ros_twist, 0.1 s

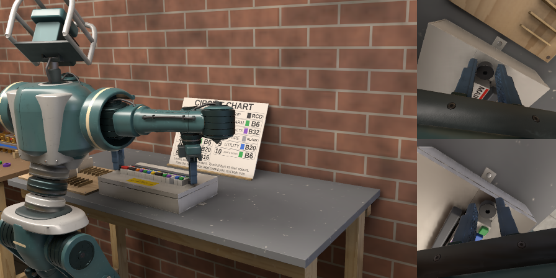R 313 -292 81, 0 0 -100, -70 -72 0, 28. L 306 51 79, 0 -1 -100, 95 30 0, 29. Base. Camera -883 -1242 569, 78 58 -23, 59 -81 -3

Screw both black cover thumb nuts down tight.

right_twist: {linear: {x: 0.000, y: 0.000, z: 0.000}, angular: {x: 0.00, y: 0.00, z: 0.00}}
right_gripper: {position: 0.028}
left_twist: {linear: {x: -0.007, y: -0.002, z: -0.004}, angular: {x: -0.01, y: 0.00, z: 1.62}}
left_gripper: {position: 0.029}
cmd_vel: {linear: {x: 0.000, y: 0.000}, angular: {z: 0.00}}
